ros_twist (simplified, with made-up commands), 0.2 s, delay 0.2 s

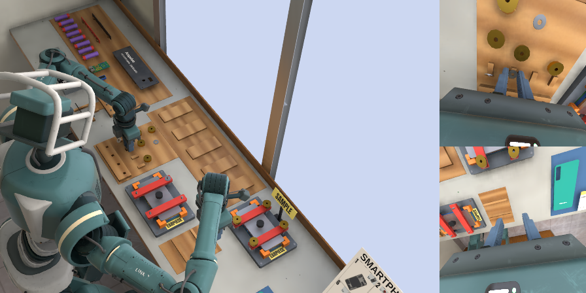R 353 -311 173, 0 -1 -100, -1 -100 1, 40. L 350 208 7, 1 0 -100, 0 -100 0, 19. Base. Camera -154 -991 1545, 39 51 -77, 84 -55 5

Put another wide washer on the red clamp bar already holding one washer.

right_twist: {linear: {x: 0.000, y: 0.000, z: 0.000}, angular: {x: 0.00, y: 0.00, z: 0.00}}
right_gripper: {position: 0.040}
left_twist: {linear: {x: -0.004, y: -0.004, z: 0.081}, angular: {x: 0.00, y: 0.00, z: 0.00}}
left_gripper: {position: 0.013}
cmd_vel: {linear: {x: 0.000, y: 0.000}, angular: {z: 0.00}}
